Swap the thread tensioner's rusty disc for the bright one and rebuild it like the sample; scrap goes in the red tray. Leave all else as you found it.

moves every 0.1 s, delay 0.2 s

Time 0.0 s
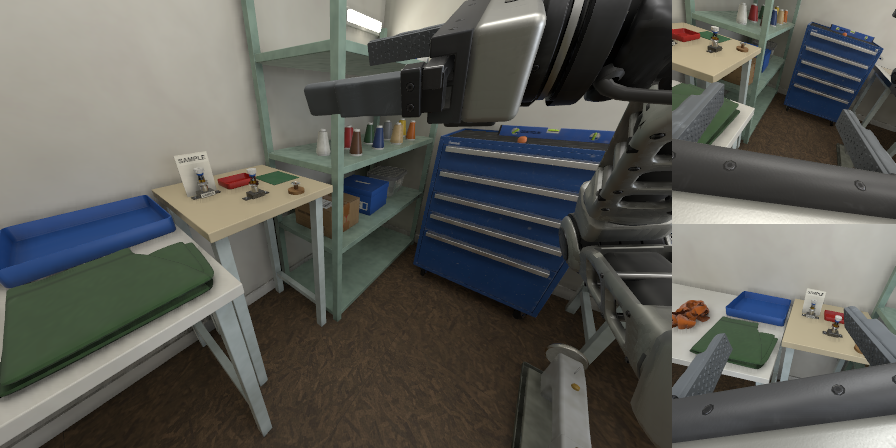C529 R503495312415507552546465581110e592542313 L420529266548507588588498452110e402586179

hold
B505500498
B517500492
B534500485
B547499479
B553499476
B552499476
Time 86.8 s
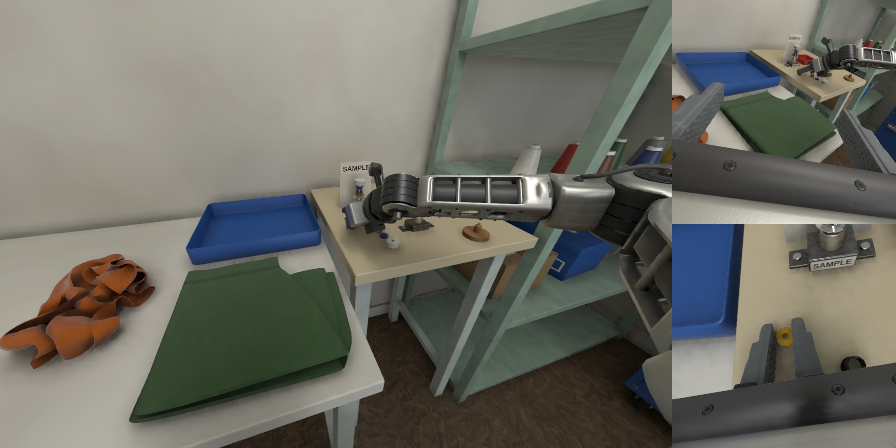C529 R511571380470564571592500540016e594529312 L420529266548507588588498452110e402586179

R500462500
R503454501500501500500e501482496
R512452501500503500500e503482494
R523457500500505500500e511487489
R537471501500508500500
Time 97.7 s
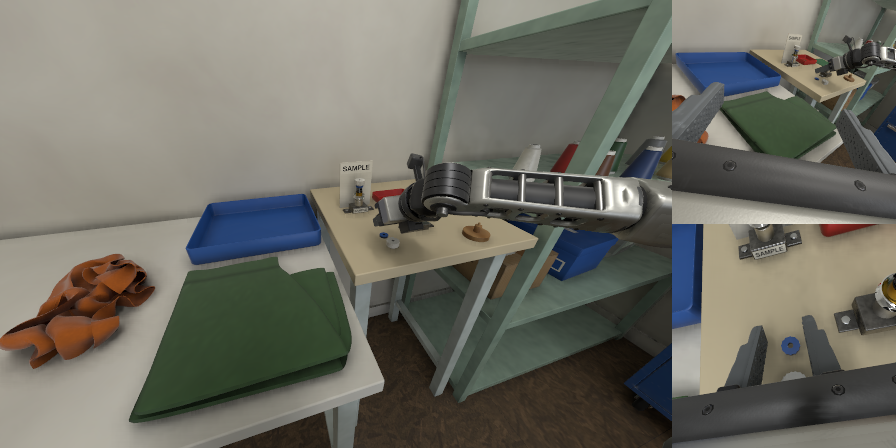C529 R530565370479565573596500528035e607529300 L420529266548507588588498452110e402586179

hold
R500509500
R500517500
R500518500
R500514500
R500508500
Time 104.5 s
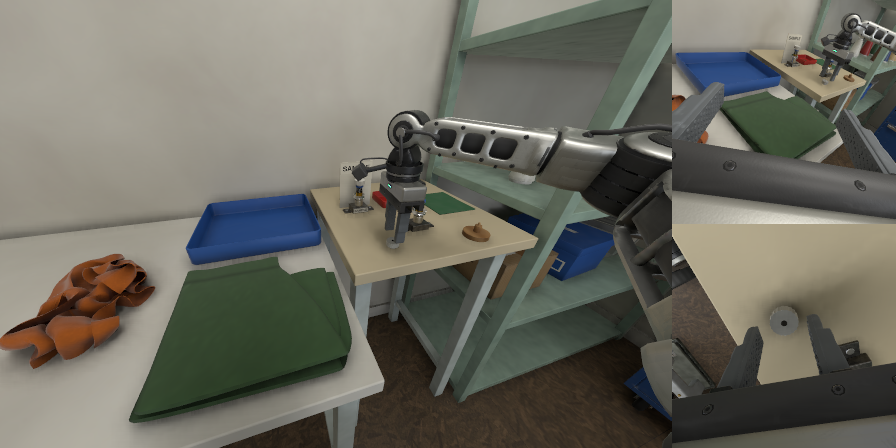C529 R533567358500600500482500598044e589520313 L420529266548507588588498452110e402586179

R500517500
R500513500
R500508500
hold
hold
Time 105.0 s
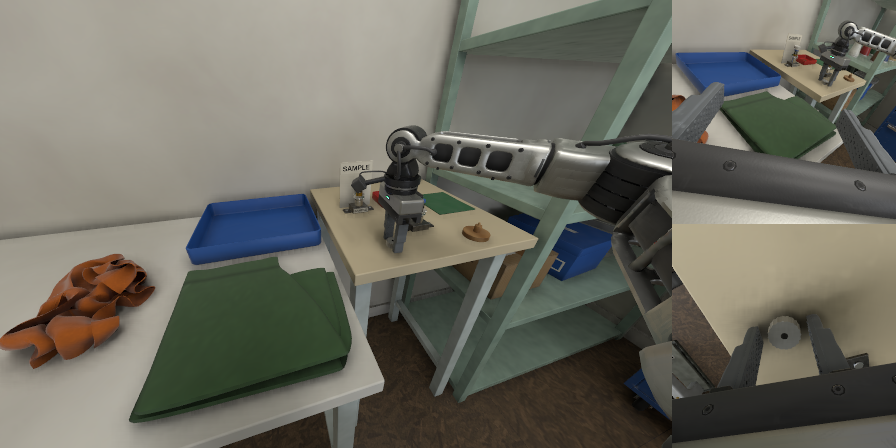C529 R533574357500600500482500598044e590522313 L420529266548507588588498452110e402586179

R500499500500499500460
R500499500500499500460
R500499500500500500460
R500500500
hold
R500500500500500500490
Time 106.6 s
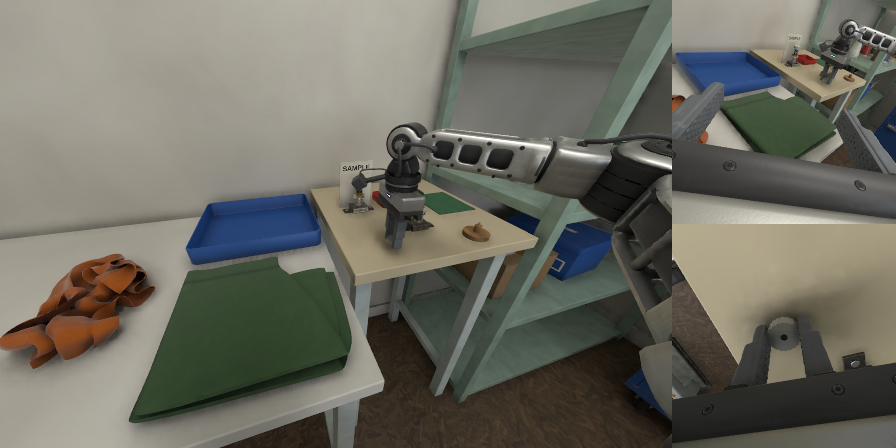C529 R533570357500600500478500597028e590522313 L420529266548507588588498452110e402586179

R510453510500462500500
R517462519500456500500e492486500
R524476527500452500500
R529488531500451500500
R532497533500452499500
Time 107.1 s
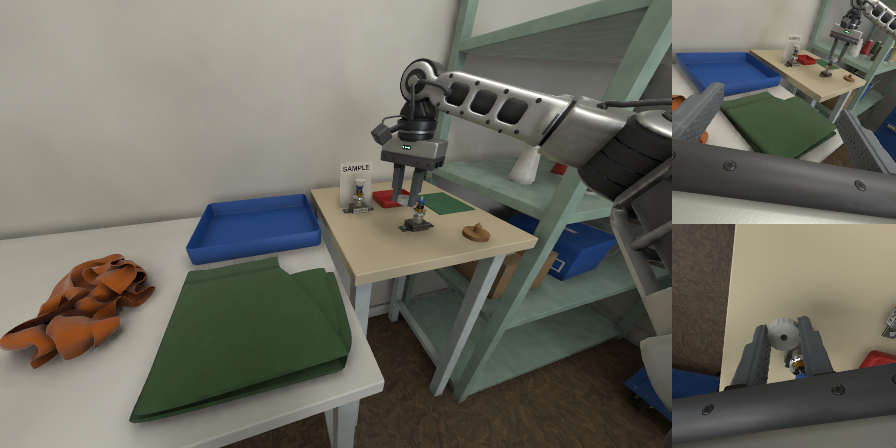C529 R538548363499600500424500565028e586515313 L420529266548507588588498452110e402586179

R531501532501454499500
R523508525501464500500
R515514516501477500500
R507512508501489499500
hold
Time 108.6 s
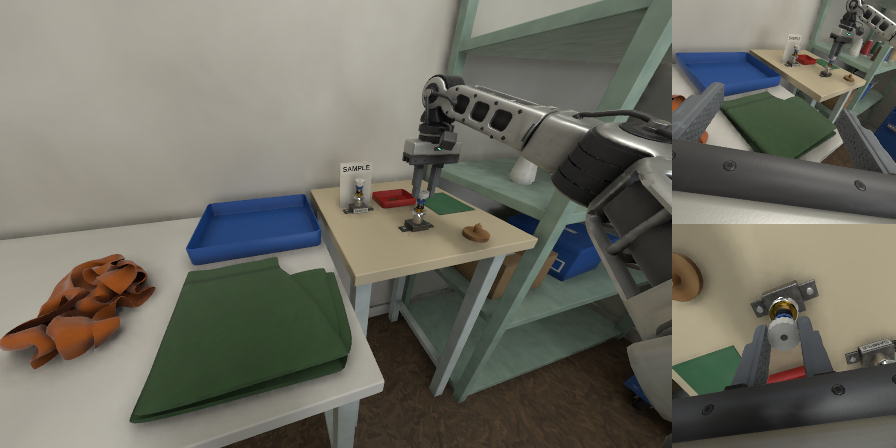C529 R554553380500600500401500486028e582518316 L420529266548507588588498452110e402586179

R500501500500524500500
R500501500500548501500
R500501500500558501500e501498499
R500501500500559500500
R500501501500560500500
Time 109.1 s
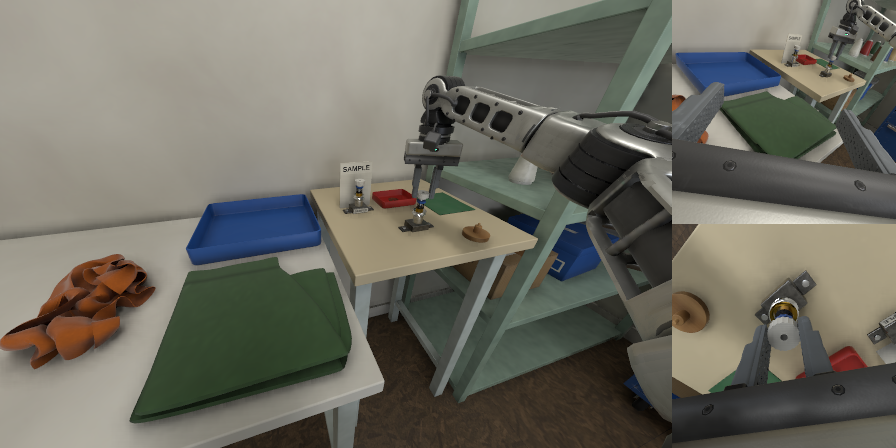C529 R554553380500600500405500530027e582518316 L420529266548507588588498452110e402586179

R500501501500560500500
R500501501500560500500
R500501501500559500500
R500501501500559500500e500495498
R500501501500559500500
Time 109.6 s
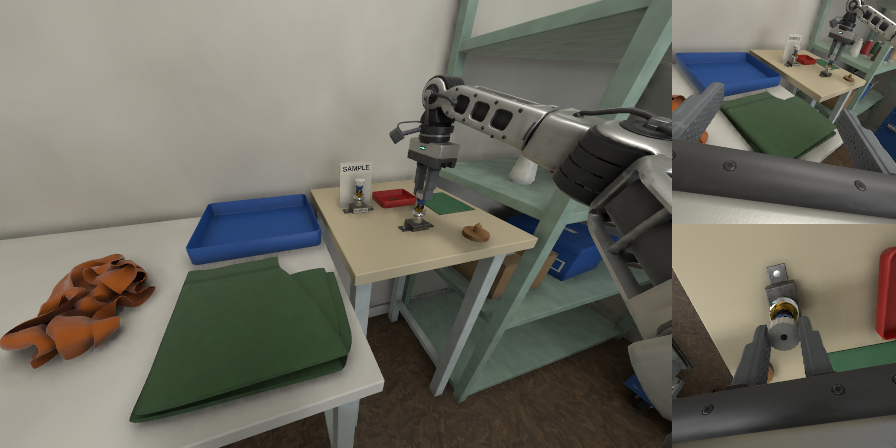C529 R554553380500600500483500599027e582517316 L420529266548507588588498452110e402586179

R500501501500560500500
R501501500500560500500
R501501500500560500500
R500501501500559500500
R500501501500559500500
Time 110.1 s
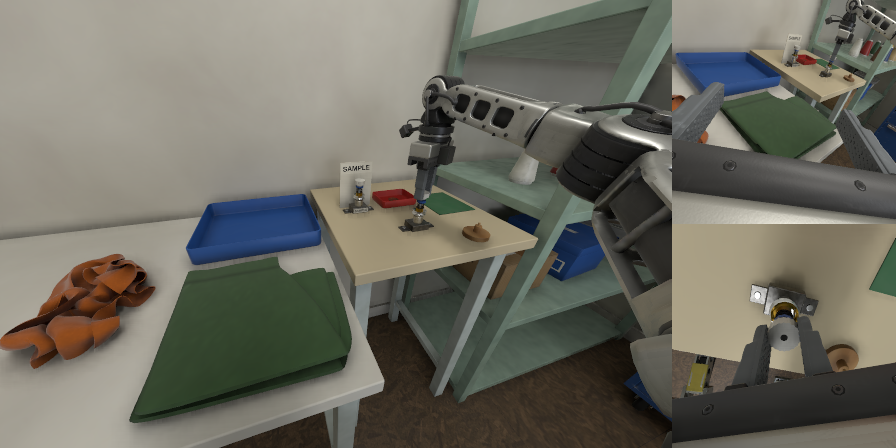C529 R554553380500600500580500560027e582516316 L420529266548507588588498452110e402586179

R500501500500560500500
R500501500500560500500
R500501500500559500500
R500501500500559500500e500496499
R500501500500559500500
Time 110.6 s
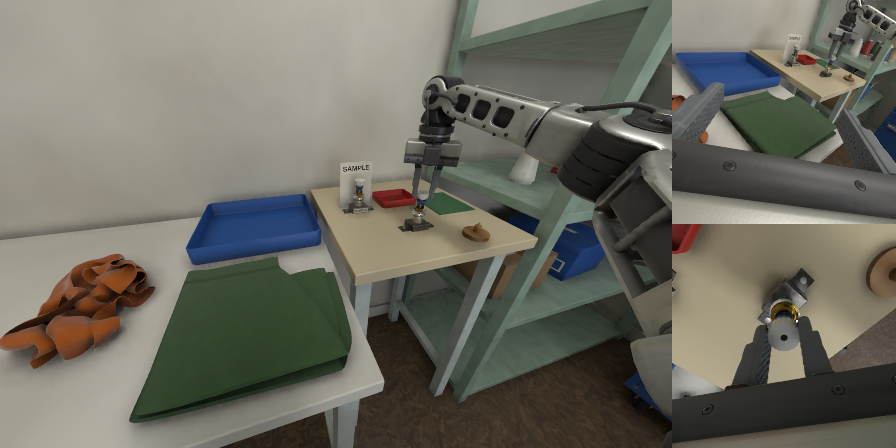C529 R554553380500600500590500457027e582515316 L420529266548507588588498452110e402586179

R500501500500560500500
R500501500500560500500
R500501500500559500500
R500501500500559500500
R500501500500560500500e499496499
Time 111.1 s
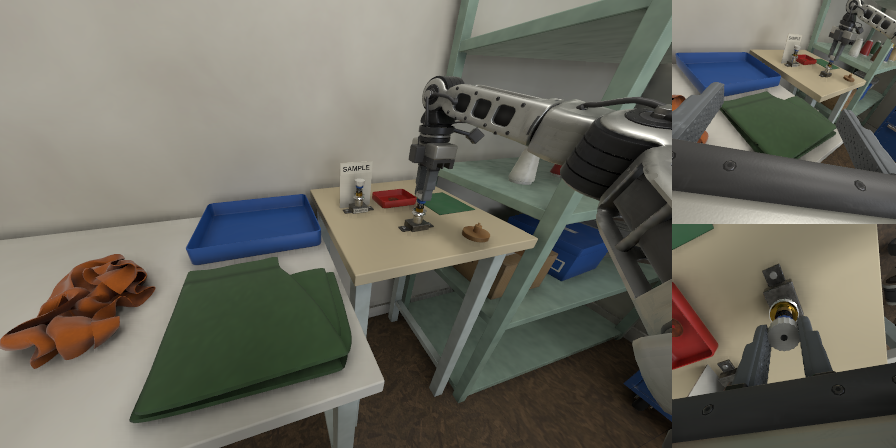C529 R554553380500600500503500400027e582514315 L420529266548507588588498452110e402586179

R500501500500556500500
R500501501500535500500
R500501501500513500500
hold
hold
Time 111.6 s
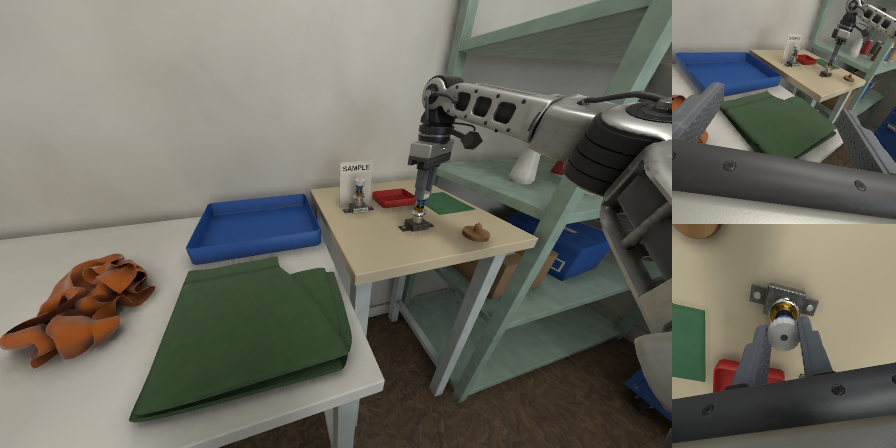C529 R554553380500600500426500432027e582513315 L420529266548507588588498452110e402586179

R500501501500499500515
hold
hold
R500499499500500500500
R500499499500496500500
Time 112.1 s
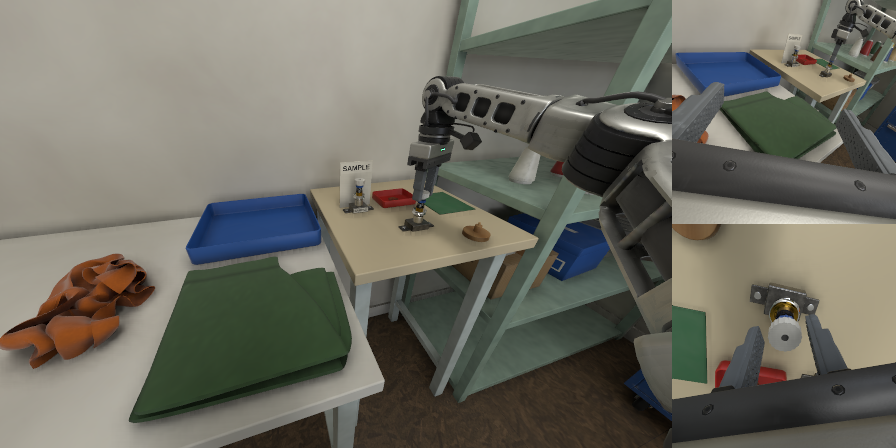C529 R554554380500600500426500433042e582513315 L420529266548507588588498452110e402586179

R500500500500475500500
R500500500500452500500
R500500500500441500500
R500500500500439500500
R500500501500439500500
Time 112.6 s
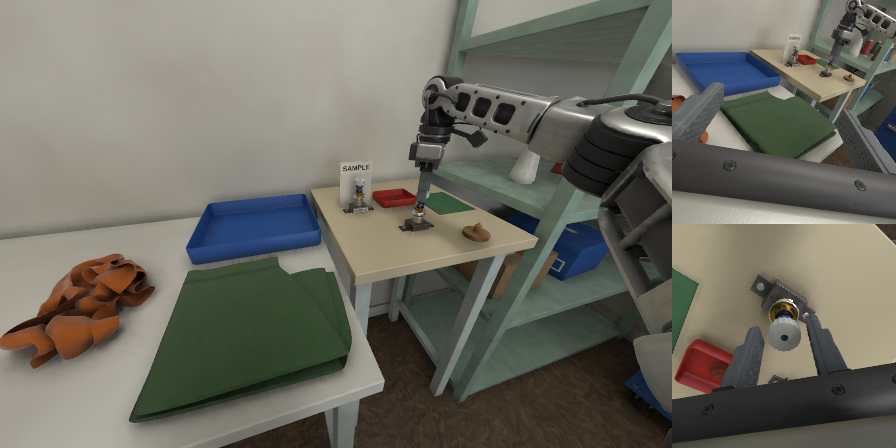C529 R554553380500600500464500407042e582513315 L420529266548507588588498452110e402586179

R500500500500439500500
R500500500500439500500e500499500
R500500500500439500500
R500500500500439500500
R500501500500439500500
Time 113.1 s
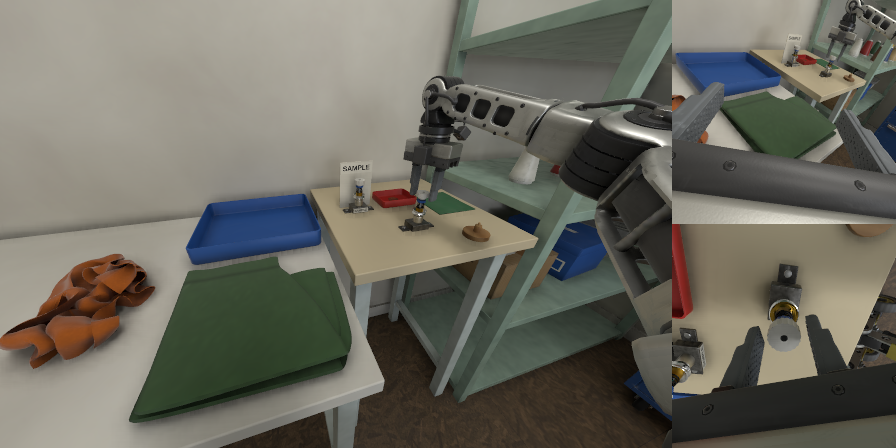C529 R554553380500600500569500427042e582515315 L420529266548507588588498452110e402586179

R500500500500439500500
R500500500500439500500
R500500500500439500500
R500500500500439500500
R500500500500439500500e501499499
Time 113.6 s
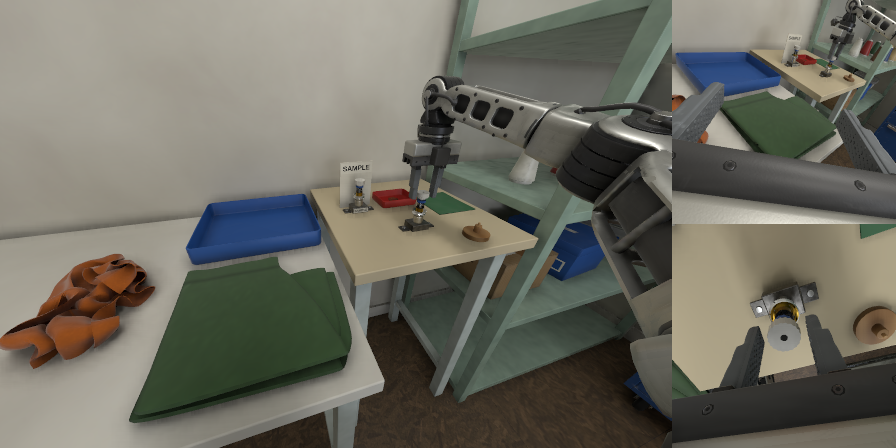C529 R554553380500600500595500531042e582516316 L420529266548507588588498452110e402586179

R500500500500439500500
R500499500500439500500
R500500500500439500500
R500500500500439500500
R500500500500439500500
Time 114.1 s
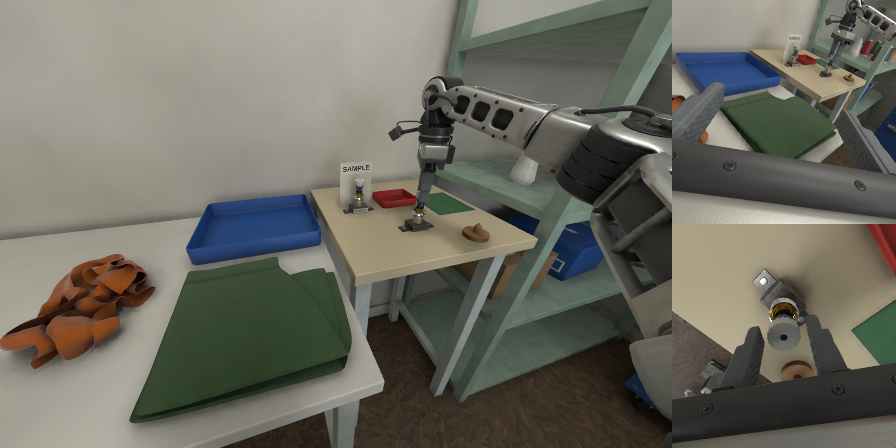C529 R554554380500600500524500597042e582516316 L420529266548507588588498452110e402586179

R500500500500439500500
R500500500500439500500
R500500500499438500500
R500500500500443500460e499497500
R500500500500464500460
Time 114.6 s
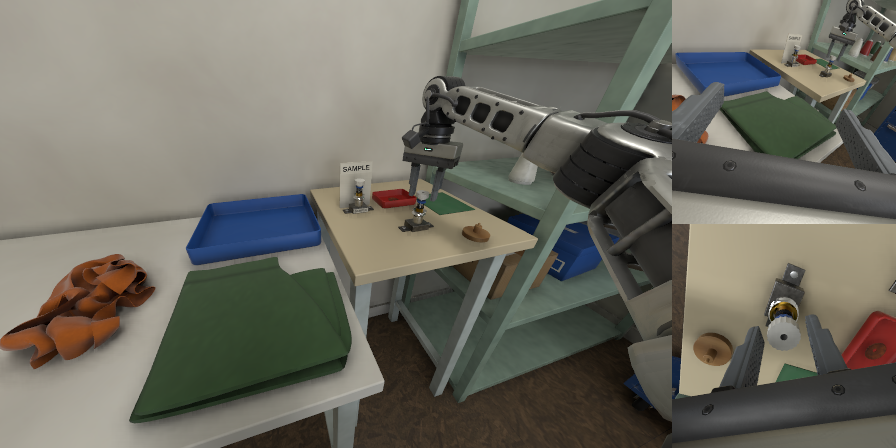C529 R554554380500600500416500555042e582518316 L420529266548507588588498452110e402586179

R500499500500486500466
hold
R500499500500504500500
R500500500500526500500
R500500500500548500500
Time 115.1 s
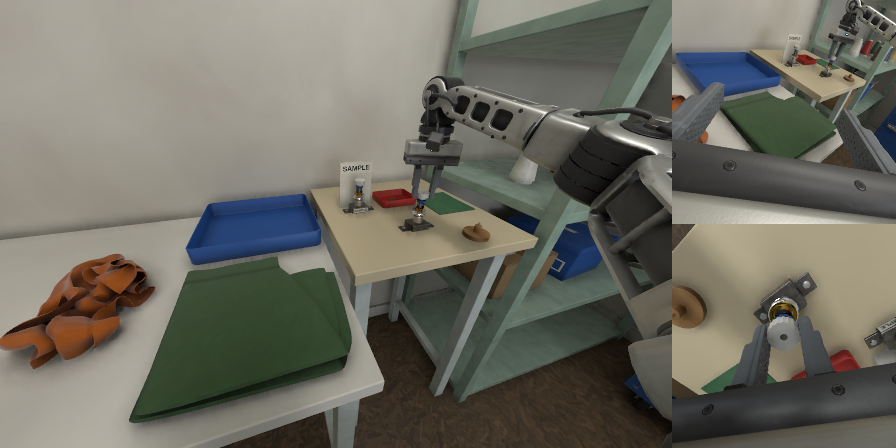C529 R554554380500600500401500514028e582517316 L420529266548507588588498452110e402586179

R500500500500559500500
R500500500500561500500
R500500500500561500500
R500500500500561500500
R500500500500561500500
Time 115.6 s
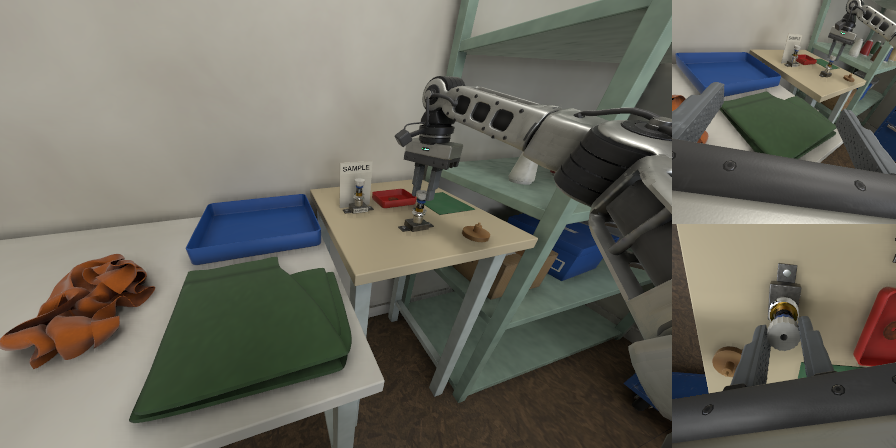C529 R554554380500600500451500587028e582517316 L420529266548507588588498452110e402586179

R500500500500561500500e500496499
R500500501500561500500
R500500501500561500500
R500500501500561500500
R500500501500561500500
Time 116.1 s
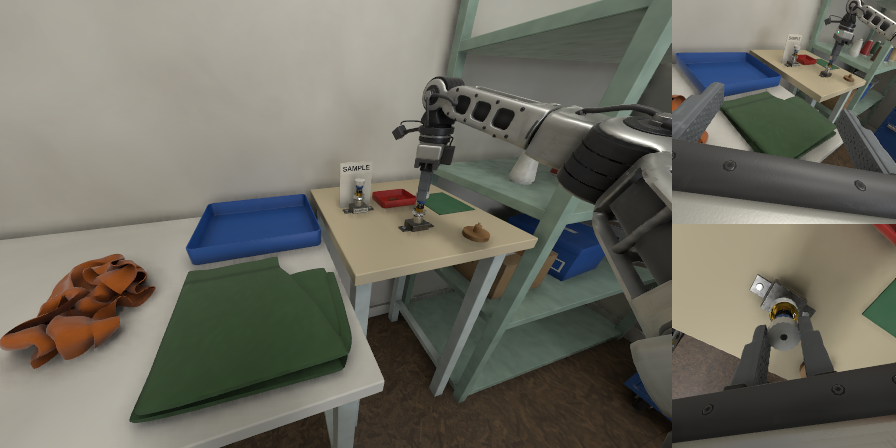C529 R554554380500600500557500582028e582516316 L420529266548507588588498452110e402586179

R500500501500562500500
R500500501500562500500
R500500501500561500500e499496499
R500500501500561500500
R500500501500561500500
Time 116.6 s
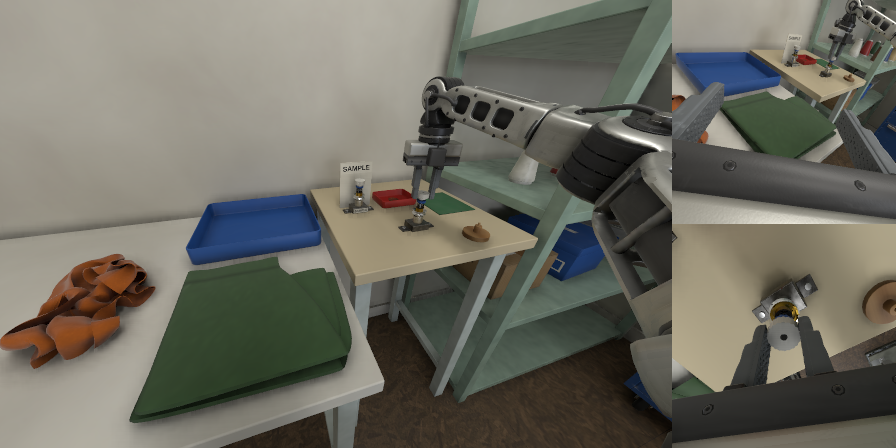C529 R554554380500600500599500483028e582516316 L420529266548507588588498452110e402586179

R501500501500561500500
R501500501500561500500
R501500501500562500500
R501500501500562500500e499496499
R501500501500561500500
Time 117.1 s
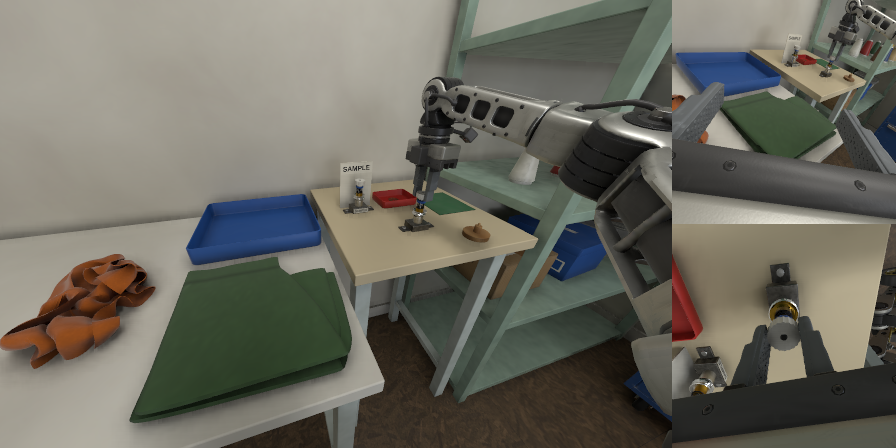C529 R554554380500600500528500404028e582515315 L420529266548507588588498452110e402586179

R501500500500561500500
R501500500500557500500
R501500500500537500500
hold
hold
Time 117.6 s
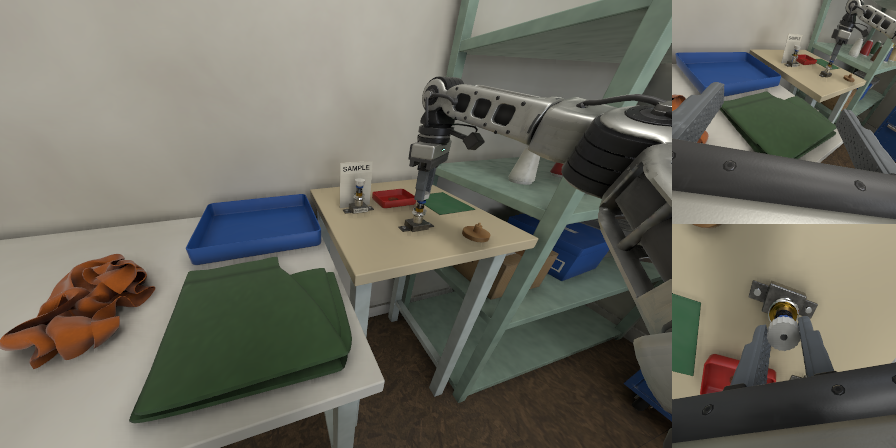C529 R554554380500600500430500429028e582514315 L420529266548507588588498452110e402586179

hold
R501500500500500500514
hold
R500500500
hold
R499500500500486500500
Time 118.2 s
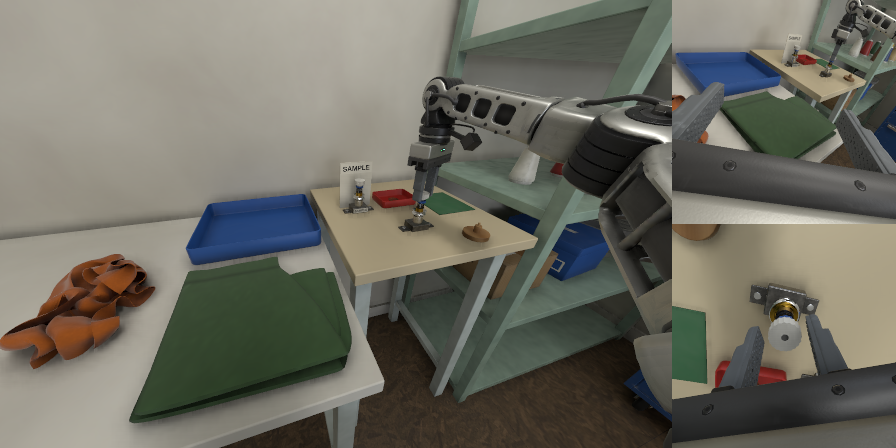C529 R554554380500600500426500433042e582514315 L420529266548507588588498452110e402586179

R500500500500463500500
R500500500500446500500
R500500500500440500500
R500500500500439500500e500499499
R500500500500438500500
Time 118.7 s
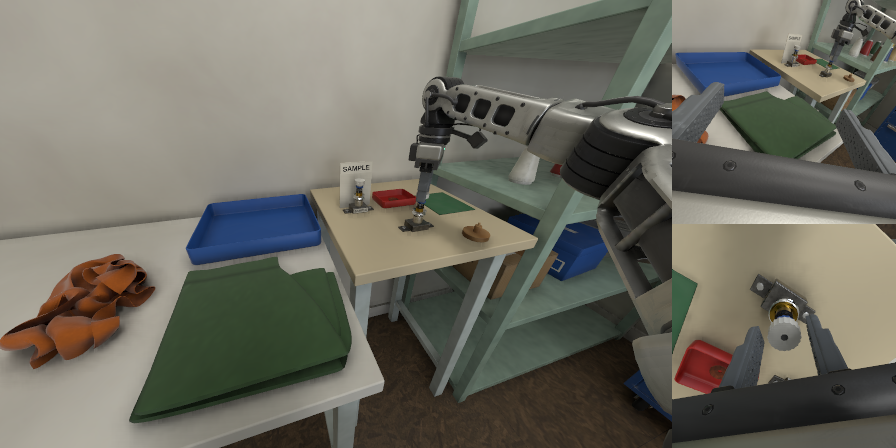C529 R554554380500600500464500407042e582514315 L420529266548507588588498452110e402586179

R500500500501438500500
R500500500501439500500
R500500500500439500500
R500500500500439500500
R500500500500439500500
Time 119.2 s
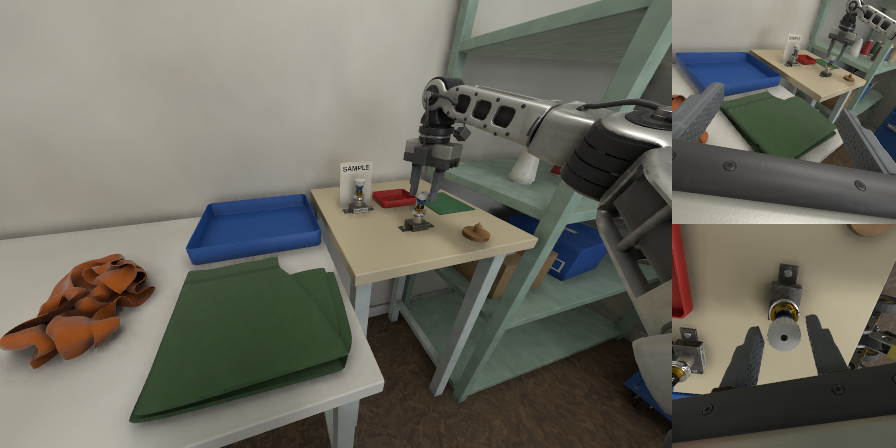C529 R554554380500600500569500427042e582515315 L420529266548507588588498452110e402586179

R501500500500439500500
R500500501500439500500
R500500500500439500500e500499499
R499500500500439500500
R500499500501439500500
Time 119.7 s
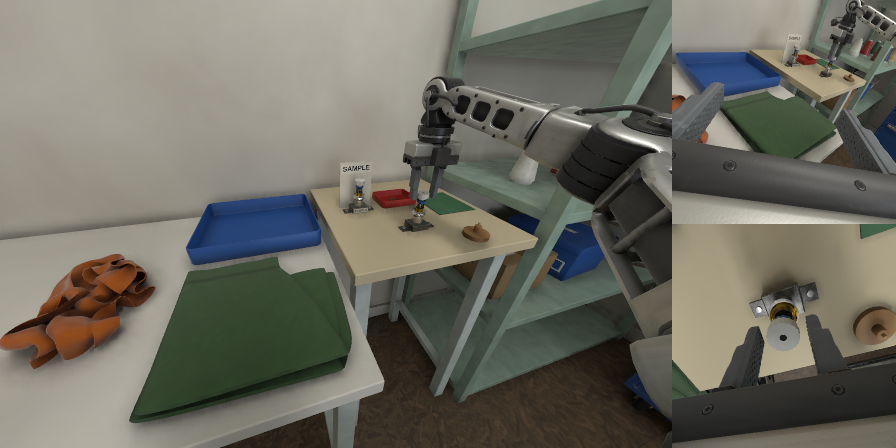C529 R554554380500600500595500531042e582516316 L420529266548507588588498452110e402586179

R500500500500439500500
R500500500500439500500
R500500500500439500500
R500500500500439500500
R500500500500439500500
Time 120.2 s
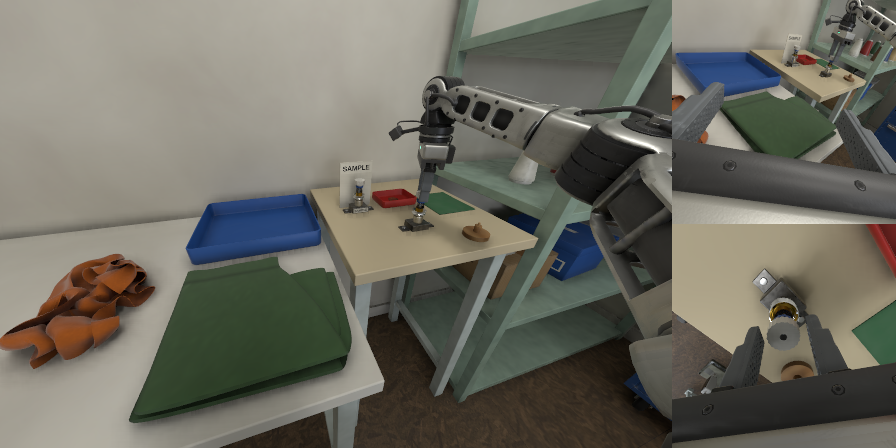C529 R554554380500600500513500599042e582517316 L420529266548507588588498452110e402586179

R500500500500439500500e499498501
R500500500500438500500
R500500500500438500500
R500501500500452500460
R500500500500477500460
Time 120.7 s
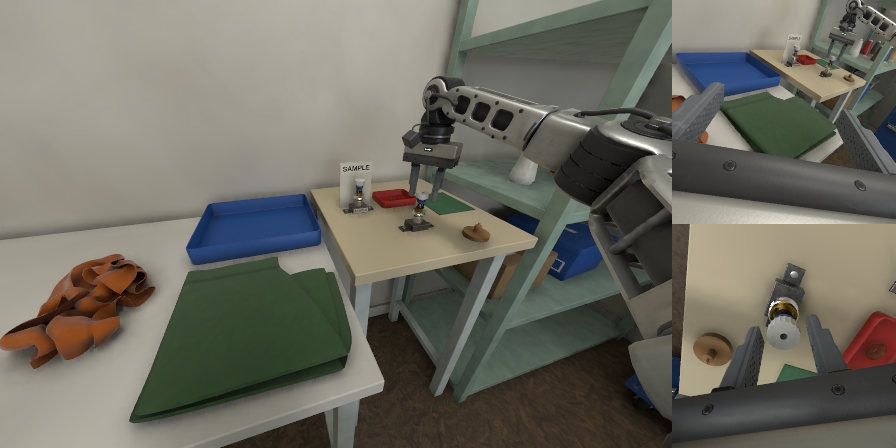C529 R554554380500600500416500555042e582517316 L420529266548507588588498452110e402586179

R500500500500494500471
hold
R500500500500514500500
R500500500500538500500
R500500500500554500500
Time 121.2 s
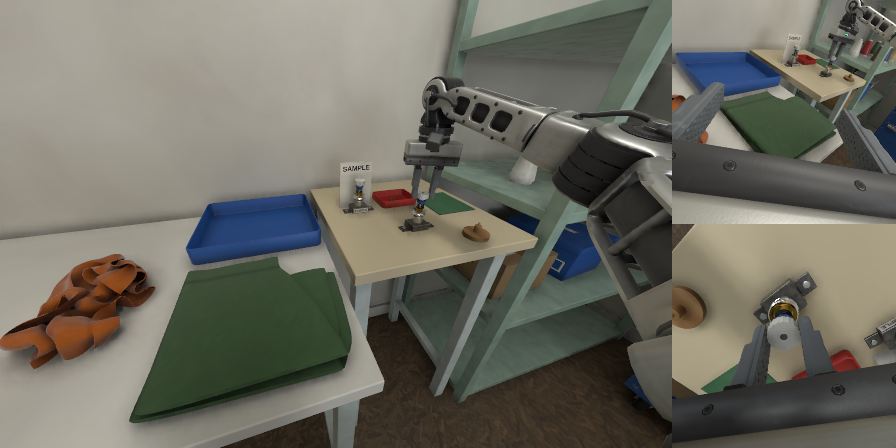C529 R554554380500600500401500514029e582518316 L420529266548507588588498452110e402586179

R500500500500560500500
R500500500500561500500e500496499
R500500500500561500500
R500500500500561500500
R500500500500561500500
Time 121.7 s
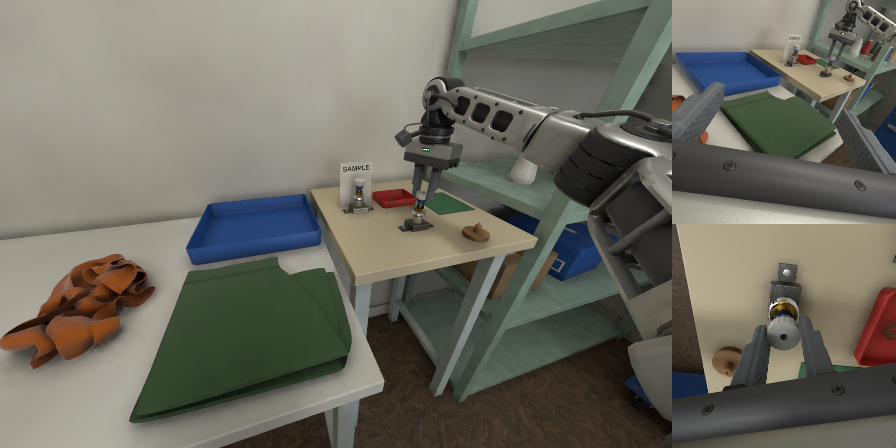C529 R554554380500600500451500587029e582517316 L420529266548507588588498452110e402586179

R500500500500561500500
R500500501500561500500
R500500501500562500500
R500500501500562500500e499496499
R500500501500561500500
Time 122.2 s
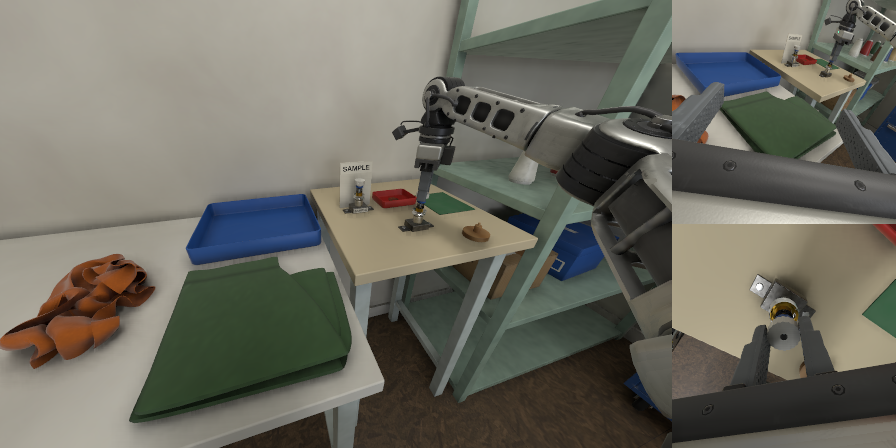C529 R554554380500600500557500582029e582517316 L420529266548507588588498452110e402586179

R500500501500561500500
R500500501500561500500
R500500501500561500500
R500500501500561500500
R501500501500562500500
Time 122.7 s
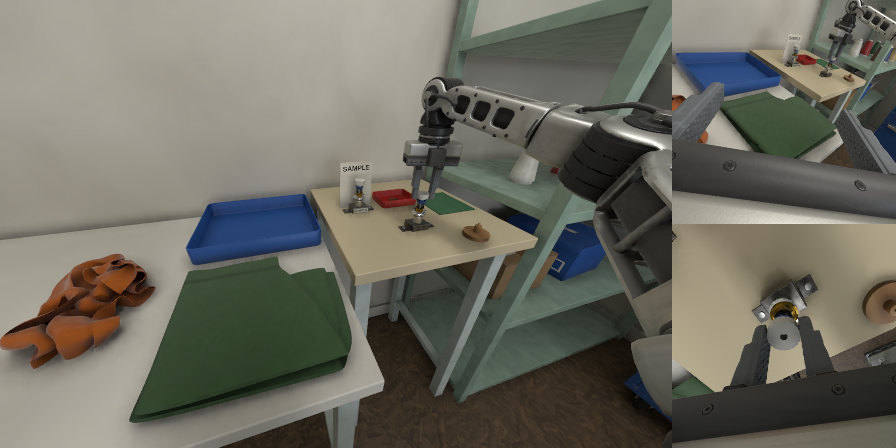C529 R554554380500600500599500484029e582516316 L420529266548507588588498452110e402586179

R501500501500562500500e499495499
R501500501500561500500
R501500501500561500500
R501500501500562500500
R501500501500562500500
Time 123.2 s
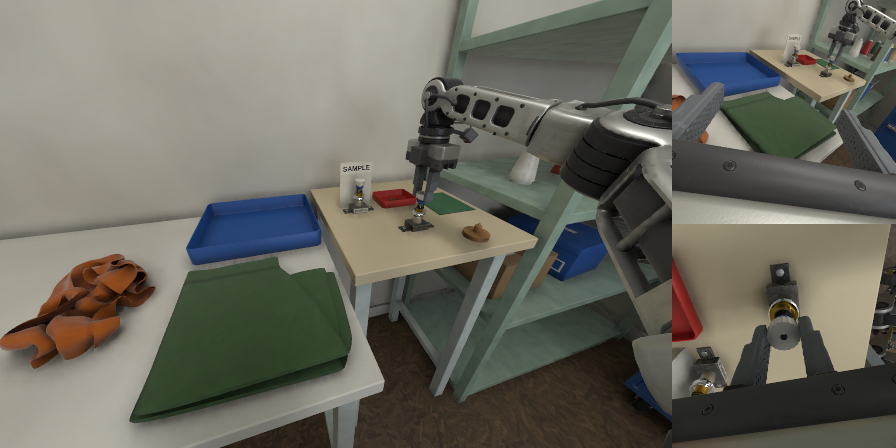C529 R554554380500600500528500404029e582514315 L420529266548507588588498452110e402586179

R501500500500561500500
R501500500500548500500
R501500500500524500500
hold
hold
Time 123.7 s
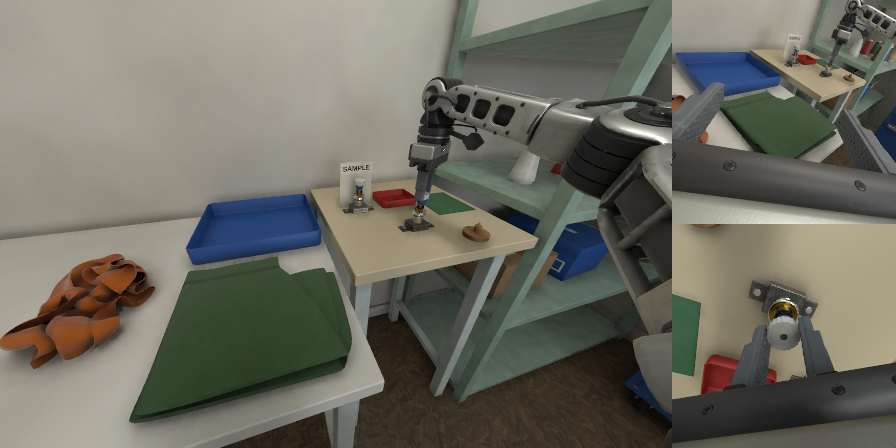C529 R554554380500600500430500429029e582514315 L420529266548507588588498452110e402586179

R501500500500500500513
hold
hold
hold
R499500500500496500500
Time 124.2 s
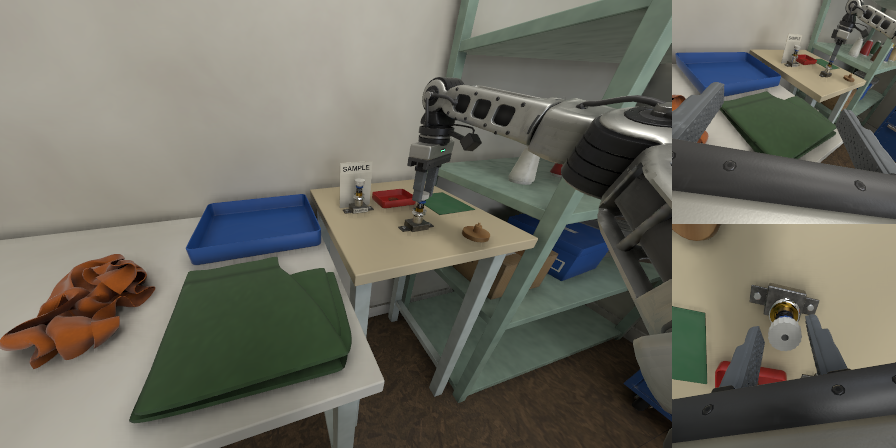C529 R554554380500600500426500433042e582514315 L420529266548507588588498452110e402586179

R499500500500475500500
R500500500500452500500
R500500500500441500500e500499499
R500500500500439500500
R500500500501439500500
